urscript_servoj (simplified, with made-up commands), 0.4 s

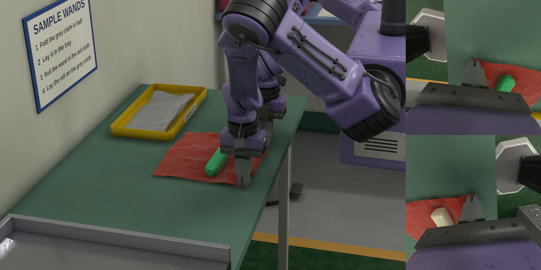R joints 114 33 60 128 -62 -78 19, 348 -79 813, 1 0 -100, -100 -3 -1, 2. L joints 142 24 32 134 -52 -48 -3, 344 134 813, 0 0 -100, 100 2 0, 2. Torso joints 650. Base. Camera -43 1386 1559, 32 -84 -43, -94 -34 -4
right: servoj([1.9931, 0.5773, 1.0504, 2.2403, -1.0779, -1.3532, 0.3323])
right: rq_move(250)
left: servoj([2.4827, 0.4125, 0.5663, 2.3422, -0.9135, -0.8344, -0.0453])
left: rq_move(249)
set_torso([0.650])
set_base([0.000, 0.000, 0.0000])

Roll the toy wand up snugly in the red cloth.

right: servoj([2.0018, 0.5777, 1.0565, 2.2144, -1.0484, -1.3647, 0.3043])
right: rq_move(244)
left: servoj([2.4845, 0.4221, 0.5731, 2.3171, -0.8824, -0.8616, -0.0707])
left: rq_move(241)
set_base([0.000, 0.000, 0.0001])
